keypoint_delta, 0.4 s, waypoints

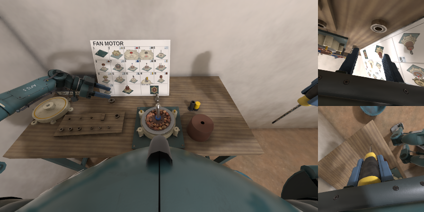R 390 200 202, -3 100 1, -35 0 -94, 29. L -277 419 446, 77 60 21, -27 0 96, 52. Base. Head 0 50. Camera 493, 0 77 64, 100 0 0

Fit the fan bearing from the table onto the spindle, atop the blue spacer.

R500500500490500474510500527 L495558502498500501499501501 B500500500
